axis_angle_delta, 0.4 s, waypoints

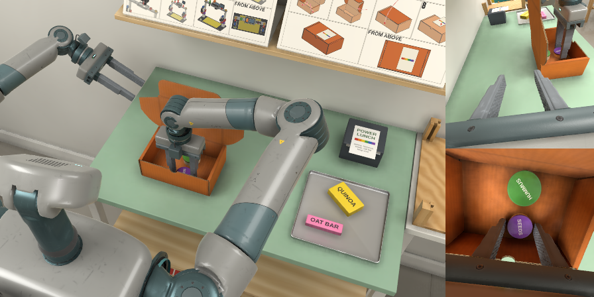R 524 -11 24, 0 0 -100, -1 -100 0, 56. L 692 211 141, 0 -88 -47, -100 0 0, 57. Base. Camera -221 -387 1157, 60 20 -78, 34 -94 1

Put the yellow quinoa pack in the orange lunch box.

right position: 0.3 -1.8 9.1; rotation: 0.01 -0.04 -1.00 3.5
left position: 0.0 0.0 0.0; rotation: 0.98 0.18 -0.07 0.1
base: 0.0 0.0 0.0
